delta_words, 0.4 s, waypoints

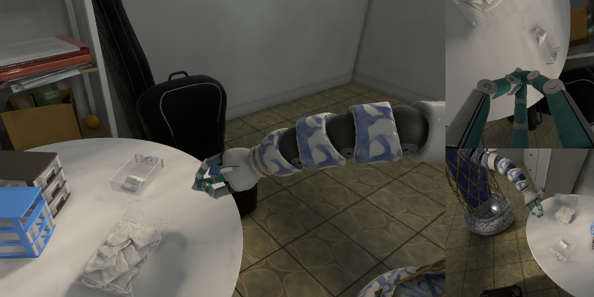R -40 447 557, -73 60 33, 9 -40 91, 0, tips 0 -5 148, 6 3 148, -10 8 148. Camera 529, 0 54 84, 100 0 0

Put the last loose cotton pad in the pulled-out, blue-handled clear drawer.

R left 3 up 8 away 3 tipaway 0 open 34t500527481i470482473m533479472
